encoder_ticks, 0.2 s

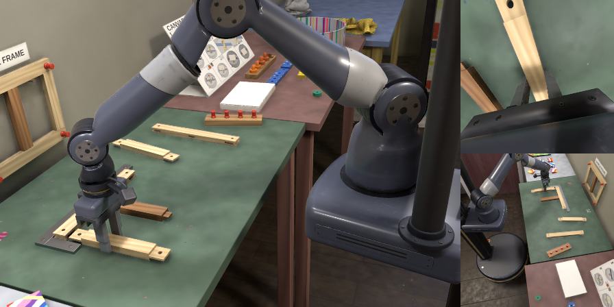R joints -40 61 64 0 55 31, 492 360 17, 0 -1 -100, -16 99 -1, 30. Torso joints 541. Base. Camera -142 884 615, 48 -74 -47, -85 -52 -5
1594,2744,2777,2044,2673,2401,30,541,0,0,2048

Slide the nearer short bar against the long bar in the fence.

1594,2742,2779,2047,2669,2394,0,541,0,0,2048
